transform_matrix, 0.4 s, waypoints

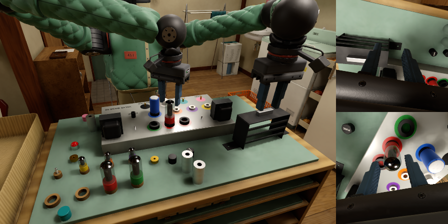R 729 27 159, 0 0 -100, -67 -74 0, 44. L 909 246 209, 0 0 -100, 0 -100 0, 36. Base. Camera 1303 -129 470, -83 22 -51, 25 97 0
right matrix: 0.743 -0.669 0.003 0.729 -0.669 -0.743 -0.002 0.027 0.004 0.000 -1.000 0.159; gripper: 0.044
left matrix: 1.000 -0.002 0.002 0.909 -0.002 -1.000 -0.002 0.246 0.002 0.002 -1.000 0.209; gripper: 0.036
base: 0.000 0.000 0.000

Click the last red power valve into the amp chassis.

right matrix: 0.735 -0.678 0.003 0.768 -0.678 -0.735 -0.004 -0.019 0.005 0.001 -1.000 0.202; gripper: 0.048
left matrix: 1.000 -0.002 0.003 0.908 -0.002 -1.000 -0.003 0.246 0.003 0.003 -1.000 0.209
